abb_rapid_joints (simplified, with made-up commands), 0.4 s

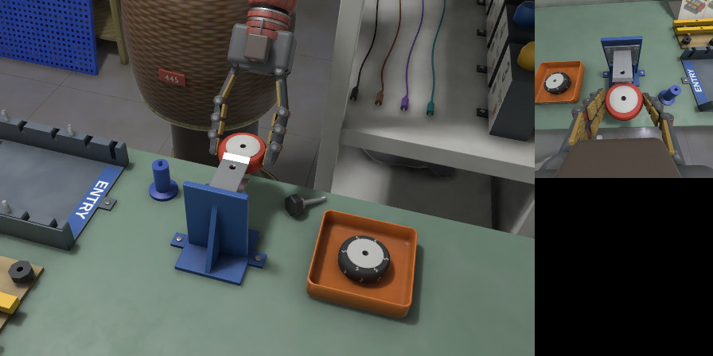R joints -46 -23 80 98 -110 27 145, 451 260 97, 67 7 -74, 9 -100 -1, 73. Torso joints 259. Camera 1018 484 646, -67 -22 -71, -34 94 4
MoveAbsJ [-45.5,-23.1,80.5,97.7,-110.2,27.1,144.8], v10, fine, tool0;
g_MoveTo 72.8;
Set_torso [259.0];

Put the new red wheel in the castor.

MoveAbsJ [-42.0,-20.0,80.2,93.0,-111.2,25.1,142.4], v100, fine, tool0;
g_MoveTo 59.7;
